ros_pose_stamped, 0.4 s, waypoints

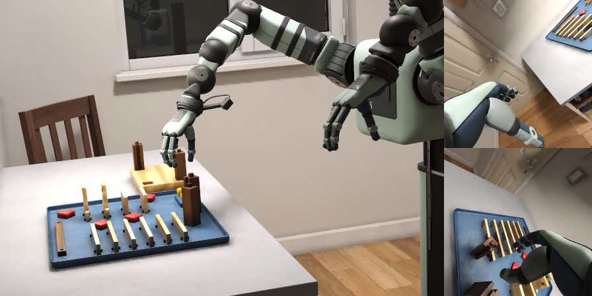R 575 -158 151, 0 1 -100, 93 38 0, 44, tips 13 11 105, 20 67 106, 5 68 106, -8 33 56. L 437 353 266, 0 0 -100, -100 0 0, 81, tips 13 10 103, 18 -89 104, 3 -89 105, -11 -90 102. Base. Camera 1152 1436 554, -38 -90 -22, -91 41 -7
right_pose: {position: {x: 0.5752, y: -0.1577, z: 0.1511}, orientation: {x: -0.558, y: -0.830, z: -0.002, w: 0.003}}
right_gripper: {position: 0.0438}
right_thumb: {thumb_x: 0.0129, thumb_y: 0.0111, thumb_z: 0.1047}
right_index: {index_x: 0.0202, index_y: 0.0675, index_z: 0.1055}
right_middle: {middle_x: 0.0054, middle_y: 0.0676, middle_z: 0.1056}
right_ring: {ring_x: -0.0085, ring_y: 0.0334, ring_z: 0.0556}
left_pose: {position: {x: 0.4372, y: 0.3526, z: 0.2657}, orientation: {x: 0.707, y: -0.707, z: -0.001, w: 0.001}}
left_gripper: {position: 0.0806}
left_thumb: {thumb_x: 0.0126, thumb_y: 0.0103, thumb_z: 0.1033}
left_index: {index_x: 0.0177, index_y: -0.0890, index_z: 0.1043}
left_middle: {middle_x: 0.0034, middle_y: -0.0895, middle_z: 0.1053}
left_ring: {ring_x: -0.0105, ring_y: -0.0901, ring_z: 0.1021}
base: {forward: 0.0000, left: 0.0000, turn_left: 0.000}

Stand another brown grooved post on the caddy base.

right_pose: {position: {x: 0.5773, y: -0.1092, z: 0.1287}, orientation: {x: -0.529, y: -0.848, z: -0.005, w: 0.003}}
right_gripper: {position: 0.0442}
right_thumb: {thumb_x: 0.0129, thumb_y: 0.0103, thumb_z: 0.1050}
right_index: {index_x: 0.0202, index_y: 0.0677, index_z: 0.1055}
right_middle: {middle_x: 0.0054, middle_y: 0.0678, middle_z: 0.1056}
right_ring: {ring_x: -0.0085, ring_y: 0.0335, ring_z: 0.0549}
left_pose: {position: {x: 0.4370, y: 0.3529, z: 0.2657}, orientation: {x: 0.707, y: -0.707, z: 0.000, w: 0.001}}
